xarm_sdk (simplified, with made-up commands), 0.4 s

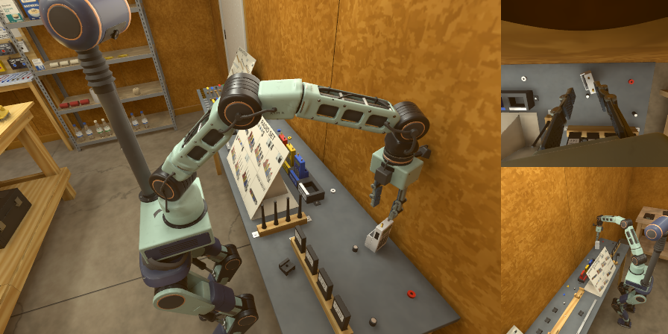R 582 -266 1021, 10 4 -99, 23 -97 -2, 46. Base. Camera 114 -658 1590, 18 77 -61, 95 -30 -9
arm.set_servo_cartesian([582.3, -265.7, 1020.6, -179.0, -6.2, 13.0])
arm.set_gripper_position(285)
base.move(0.0, 0.0, 0.0)

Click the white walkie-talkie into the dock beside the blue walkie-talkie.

arm.set_servo_cartesian([587.3, -282.0, 1009.6, -180.0, -6.7, 18.1])
base.move(-0.2, 0.2, 0.0)
